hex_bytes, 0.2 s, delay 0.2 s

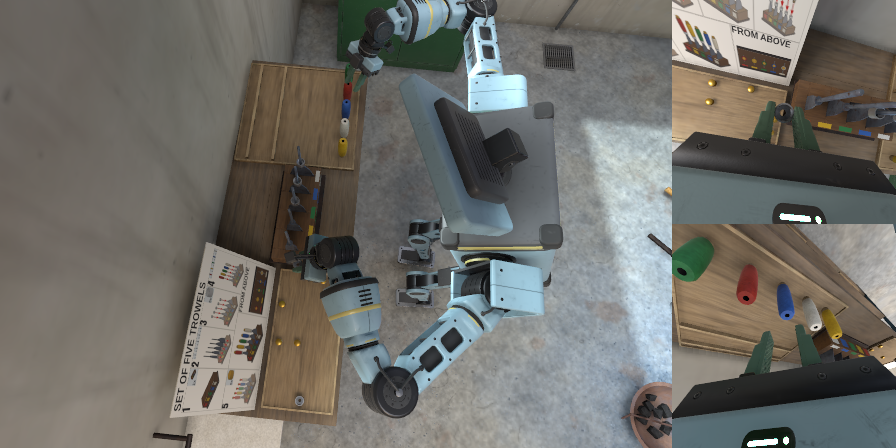R 79 1104 840, -31 91 -27, 64 0 -77, 32. L -77 1053 229, -50 87 6, 10 0 99, 25. Base. Camera 1282, 2 95 31, 100 -2 0

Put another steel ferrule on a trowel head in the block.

800800800800800800B4C881A00723800800800FF1800800800
